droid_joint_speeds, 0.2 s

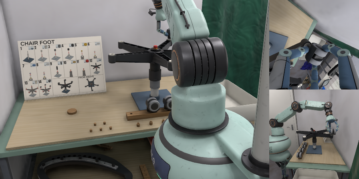R joints 99 56 44 -20 70 87, -213 -700 316, -44 -13 -89, -90 3 44, 44, tips 0 -25 144, 29 17 146, -27 18 145. Torso joints 310. Base. Camera 294 576 581, -21 -89 -40, -97 24 -2

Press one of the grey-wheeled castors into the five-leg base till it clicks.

[0.00, 0.03, 0.03, -0.01, -0.04, 0.02, 0.79, 0.000, 0.007, -0.006, 0.008, -0.013, 0.004, 0.000, 0.000, 0.000, 0.000, 0.000, 0.000, 0.00]
